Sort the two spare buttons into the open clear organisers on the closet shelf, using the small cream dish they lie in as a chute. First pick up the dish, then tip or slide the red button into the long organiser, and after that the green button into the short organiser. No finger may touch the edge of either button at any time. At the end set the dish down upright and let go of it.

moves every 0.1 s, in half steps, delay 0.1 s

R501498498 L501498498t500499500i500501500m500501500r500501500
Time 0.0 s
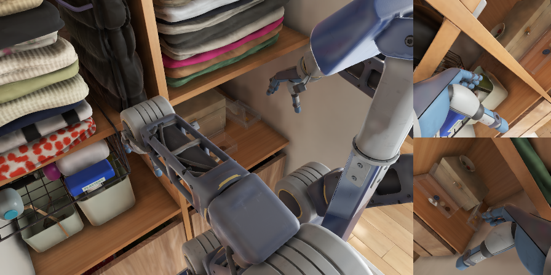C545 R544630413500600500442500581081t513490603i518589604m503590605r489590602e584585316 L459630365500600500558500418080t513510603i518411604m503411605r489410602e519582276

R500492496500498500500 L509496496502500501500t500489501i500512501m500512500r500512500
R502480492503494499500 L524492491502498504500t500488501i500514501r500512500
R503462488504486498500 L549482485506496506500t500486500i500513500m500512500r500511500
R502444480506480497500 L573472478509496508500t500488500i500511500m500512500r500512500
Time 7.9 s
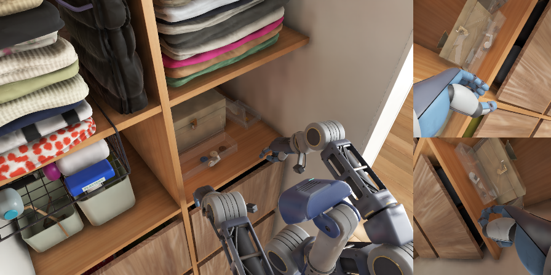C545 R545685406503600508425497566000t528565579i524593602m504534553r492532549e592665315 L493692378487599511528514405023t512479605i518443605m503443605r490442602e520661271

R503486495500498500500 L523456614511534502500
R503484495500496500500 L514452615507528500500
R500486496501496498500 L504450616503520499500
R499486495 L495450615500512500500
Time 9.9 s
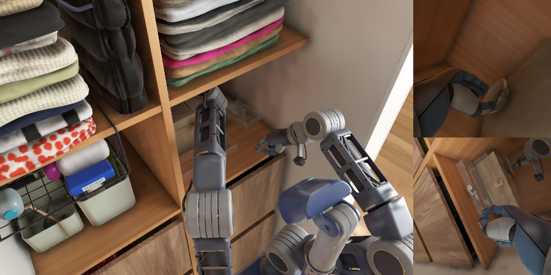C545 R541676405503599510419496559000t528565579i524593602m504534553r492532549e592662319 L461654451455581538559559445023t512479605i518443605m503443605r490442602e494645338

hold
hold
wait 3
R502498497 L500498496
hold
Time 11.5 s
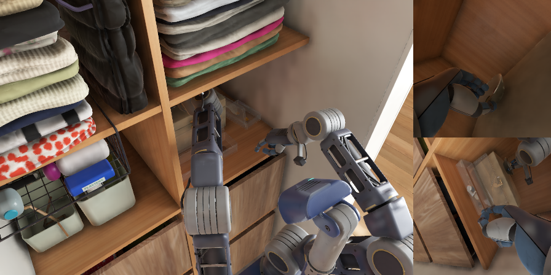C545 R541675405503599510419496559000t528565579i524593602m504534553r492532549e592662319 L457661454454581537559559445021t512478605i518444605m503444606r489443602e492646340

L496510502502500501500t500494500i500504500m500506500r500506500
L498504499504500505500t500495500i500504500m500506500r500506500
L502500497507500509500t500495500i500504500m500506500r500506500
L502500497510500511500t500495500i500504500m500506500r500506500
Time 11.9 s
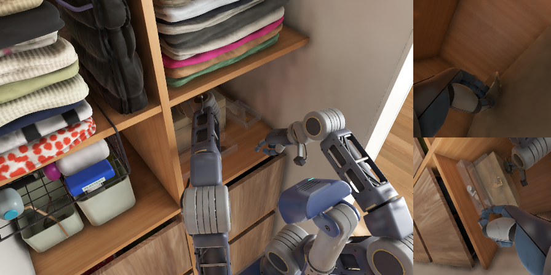C545 R541676405503599510419497559000t528565579i524593602m504534553r492532549e592662319 L456663455452578539557562447008t512471605i518450605m503451606r489451602e493646339

L502502497512500512500t500494499i500505500m500506499r500506500
L503502495512500514500t500500499i500505500m500505499r500505500
L503500495511500513500t500498499i500501499m500501499r500501499
L502502497508500510500t502485495i499506497m500503498r501504498
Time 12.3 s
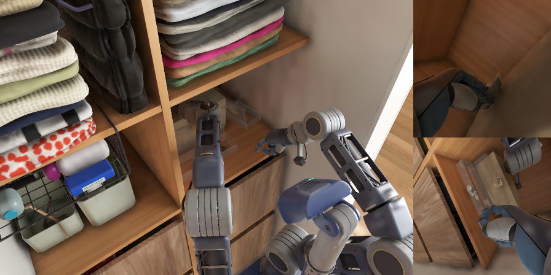C545 R541675405503599510419497559000t528565579i524593602m504534553r492532549e592662319 L457663455445569546551572452002t512469604i518453606m503456605r489455603e494645338

L503502499506500506500t503472487i499512494m500506497r501504498
Lt505467481i499517491m501509495r501505498
L501498498502500501500t504469482i499518491
Lr501506497
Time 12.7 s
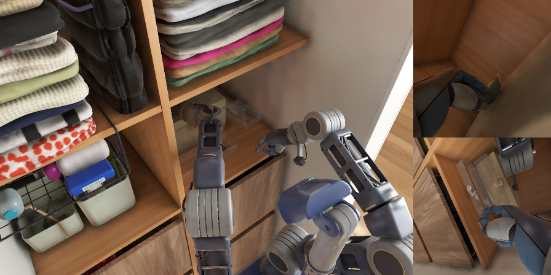C545 R541676405503599510419497559000t528565579i524593602m504534553r492532549e592662319 L457663455443567548549575454000t514465604i518453605m505457605r490456602e494645338

hold
Lr500505498
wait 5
L503494495e510498494
L504488489502502501500t501470483r501506497
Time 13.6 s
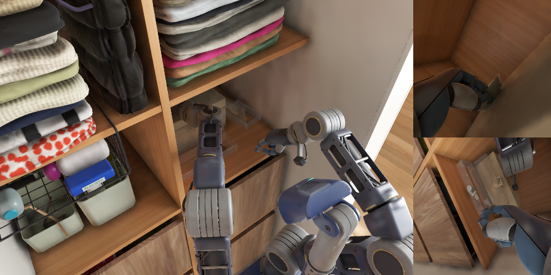C545 R541675405503599510419497559000t528565579i524593602m504534553r492532549e592662319 L457663455443567548549575454000t514465604i518453605m505457605r489456602e495645337

L511482477503504502500
L512478463502504504500
R498496499501498498500 L523480453501508503500
R496494500 L528484445502510501500
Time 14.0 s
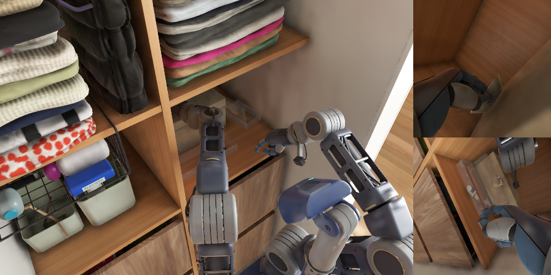C545 R541675405503599510419497559000t528565579i524593602m504534553r492532549e592662319 L459660449443565550546576454000t516464604i518453605m505457604r489458601e497644329

R490484506501494498500e486488508 L531490439502510501500t498471483i498519490r501503499
R482474510503490499500e483482518 L531494439501510503500
R473464514504484498500 L531496439499512502500t496473484i498521490
R469456517506480497500 L531498439500512500500
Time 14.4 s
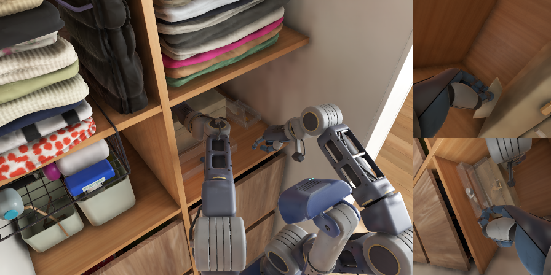C545 R538671407504599512416497554000t528565579i524593602m504534553r492532549e589659324 L466658437447564555541577451000t518463603i517452605m505457604r490459601e499643313

R467454517506478497500 L531500439500510500500
R467456513506478497500 L533502440500508500500t494474484i499522488
R468458507506476497500 L533504440498508499500
R468462502506476497500 L533506440497508501500
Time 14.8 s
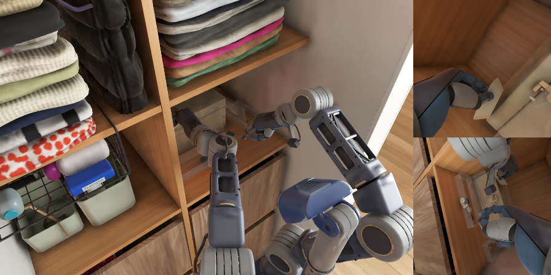C545 R531662410504598517408497539000t528565579i524593602m504534553r492532549e587654333 L473659424451564559537577448000t518463603i517452605m505457604r490460601e502646298

R469466498509476496500 L535506441499508502500
R469470493509474496500 L534506443500506500500t493474484
R469474489508472495500 L534508443500504500500
R469480486508472495500 L536510442
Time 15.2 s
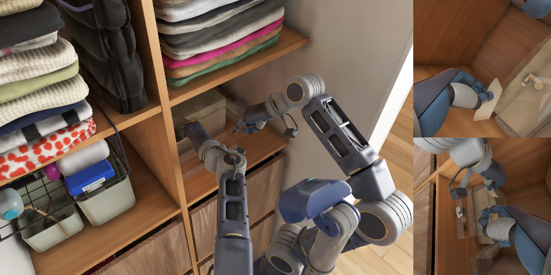C545 R524655410503597524402498520000t528565579i524593602m504534553r492532549e585651340 L480661412454564561535577446000t517462603i516451605m505457604r490460601e503650285

R467486481509470496500 L536510442t492475484i500523488r500501500
R466492475509470496500 L535510444499500502500
R463498471508470495500 L534512446
R459506471508468495500 L534516446497500501500e489526456
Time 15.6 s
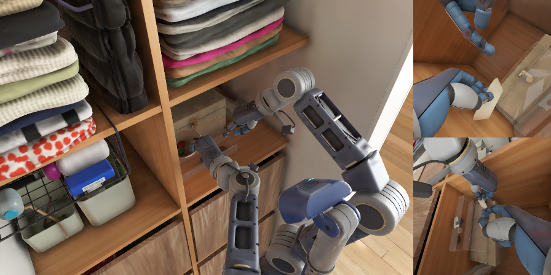C545 R516652406501595530400501498000t528565579i524593602m504534553r492532549e585651344 L488663400454564561533577445000t517463603i517452605m505457604r490460601e503656274

R453514470509466496500 L533518445t491474485r500502499e486526457
R449520468510464494500 L530518448499500502500
R448524467510464494500 L526520452499500502500
R447528471510466494500 L520522458497500501500e479520473
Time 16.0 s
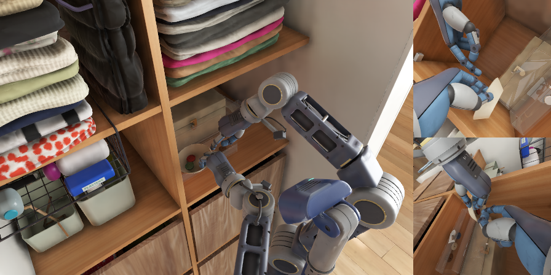C545 R505656400496593536404507472000t528565579i524593602m504534553r492532549e584650348 L494667388453564561533576444000t516463603i517452605m505457604r490460601e501661265

R458524477509470496500 L514522469t490474484i499522488r501503499e470512484
R470518484506474497500 L508520479499500502500e475506492
R483510493504482498500 L503514488
R495504497503490499500 L500506496499500502500
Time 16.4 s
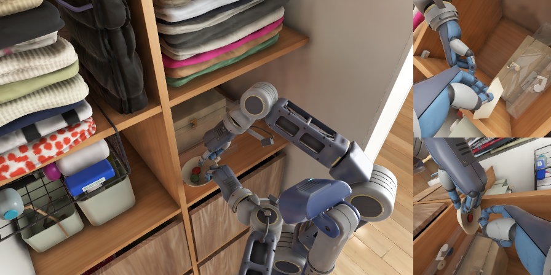C545 R497661396491591541413512453000t528565579i524593602m504534553r492532549e582649351 L497672382453565560532576443000t516463603i517452605m505457604r490459602e496663262

hold
R501498498500500500500
hold
hold
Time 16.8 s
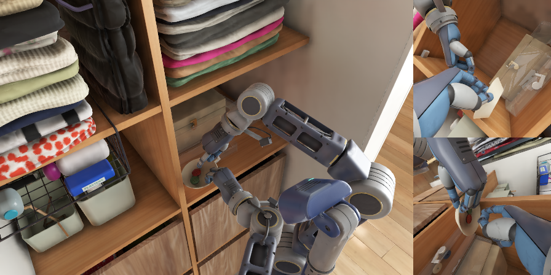C545 R496661395490591541414513451000t528565579i524593602m504534553r492532549e583649352 L496673382453565560532576443000t516463603i517452605m505457604r490459602e496663262

L505504503500496500500
L509510508501492498500
L514520515500488496500
L516528521500486496500
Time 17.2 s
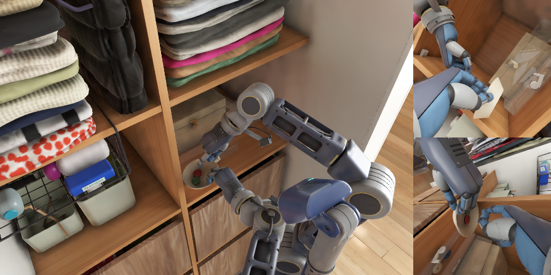C545 R496661395490591541414513451000t528565579i524593602m504534553r492532549e583649352 L498675384451566557536575445000t516463603i517452605m505457604r490459602e500661266

L515536525500484496500
L512540523500484496500
L508542521500484496500
L506540517500486496500
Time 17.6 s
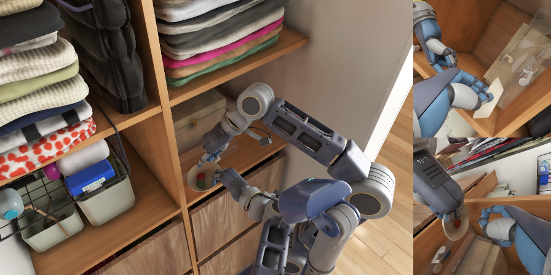C545 R496661395490591541414513451000t528565579i524593602m504534553r492532549e582649352 L500684389446567551545574450000t516463603i517452605m505457604r490459602e507654277

L505538512499490497500
L503534506
L501528503500498500500
L500522500
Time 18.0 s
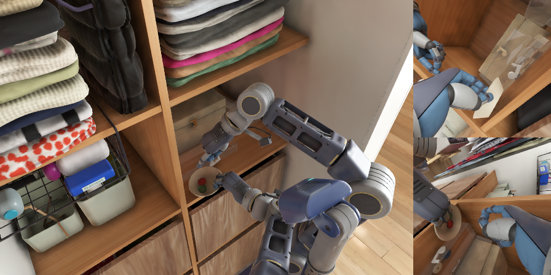C545 R496661396490591541414513451000t528565579i524593602m504534553r492532549e582649352 L501692391445568548549573452000t516464603i517452605m505457604r490459602e510651283

L501518498e496494511
L501518498t495479489i499517492m499506497
L501514498t497492497i500505498m500502499r500501499
L499508497t500501500i499498500m500499500r500499500
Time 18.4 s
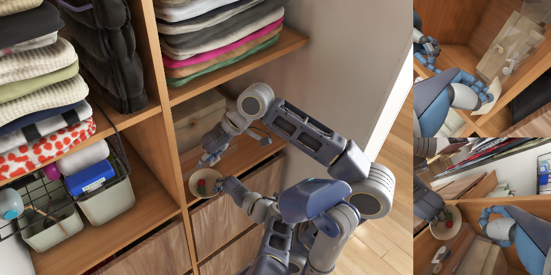C545 R496661396490591541414513451000t528565579i524593602m504534553r492532549e583649352 L501696391445568548549573452000t516465604i519453605m504457604r490459602e509650286

L498502499499500497500t500502499i500496500m501497500r500497500
L500498500496500495500t499503499i500494500m501495500r500496500
L500496500493500491500t497511500i500489500m500487500r500488500
L500496500490500489500t497512501i500493501r500487500
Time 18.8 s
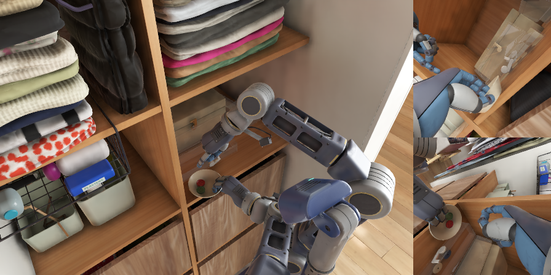C545 R496661396490591541414513451000t528565579i524593602m504534553r492532549e583649352 L501696391447572546551570450009t516470603i518446605m505450605r490453602e509650285

L497494501490500489500t497508501i500497501m498492501
L499494502490500489500r500495500
L500496500492500490500
L500498500493500491500
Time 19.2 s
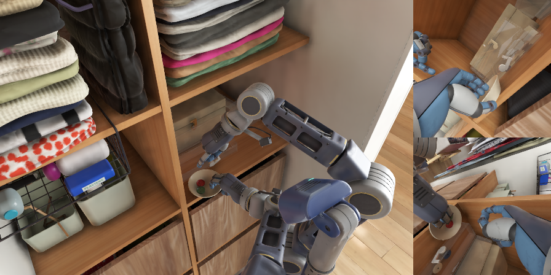C545 R496661396490591541414513451000t528565579i524593602m504534553r492532549e583649352 L501696391453579540557562445023t513478604i518443606m504443606r490443602e507651285

L500498500494500494500
hold
hold
L498500496
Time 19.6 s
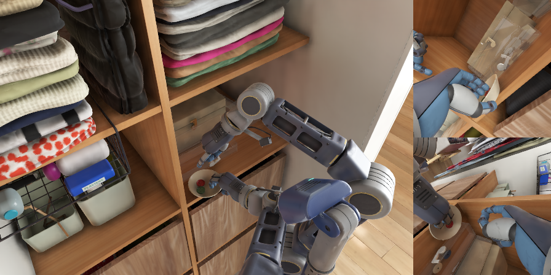C545 R496661396490591541414513451000t528565579i524593602m504534553r492532549e583649352 L501696392455581538558559444023t513478604i518443606m503442606r490442602e506650285

L495502497
L494502499
L492504498t500494500i500507500m500506500r500505500
L495504497503498499500
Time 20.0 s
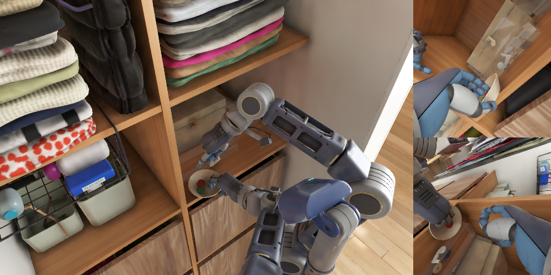C545 R496661396490591541414513451000t528565579i524593602m504534553r492532549e583649352 L499696391455581538558559444020t513477604i518444606m503444606r490443602e506651284

Lt500495500i500507500m500506500r500505500
L501500498504500505500t500495500i500507500m500506500r500505500
L501500498505502508500t500496500i500507500m500506500r500505500
L502502497507500509500t500496500i500507499m500506499r500505500
